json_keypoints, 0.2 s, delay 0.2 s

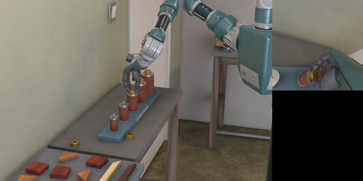R 457 -322 115, 0 0 -100, 45 -89 0, 20, tips 11 28 124, 24 62 125, 5 64 126, -10 42 56, -22 42 51. Base. Camera 896 1414 752, -24 -91 -34, -97 25 0
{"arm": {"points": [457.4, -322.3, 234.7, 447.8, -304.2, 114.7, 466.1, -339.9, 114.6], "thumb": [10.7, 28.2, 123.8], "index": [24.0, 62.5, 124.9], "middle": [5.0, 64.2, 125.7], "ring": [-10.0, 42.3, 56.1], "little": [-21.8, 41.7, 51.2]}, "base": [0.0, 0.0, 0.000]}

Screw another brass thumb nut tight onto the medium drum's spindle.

{"arm": {"points": [456.5, -324.1, 234.9, 450.3, -312.3, 115.0, 461.5, -335.1, 114.9], "thumb": [22.0, 62.0, 109.9], "index": [21.2, 47.8, 119.0], "middle": [5.8, 47.0, 117.3], "ring": [-10.1, 42.4, 55.8], "little": [-21.4, 41.7, 51.3]}, "base": [-0.1, 0.0, 0.000]}
